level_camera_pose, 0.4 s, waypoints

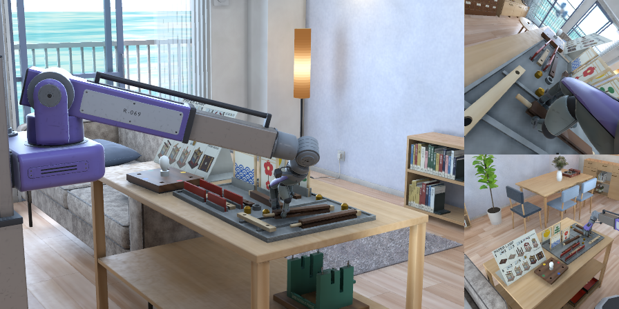R 137 584 1938, 2 100 2, -50 -1 87, 18, tips 15 30 122, 23 63 123, 6 63 123, -8 29 70, -17 31 62. Base. Camera 1399, 0 21 98, 100 1 0
R534646734502600502450499587018t500500500i500500500m500500500r500500500l500500500 B500500500

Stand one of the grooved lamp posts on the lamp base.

R538630736515598509450500586004t501507498i500497499m500497499r500500497l500500499
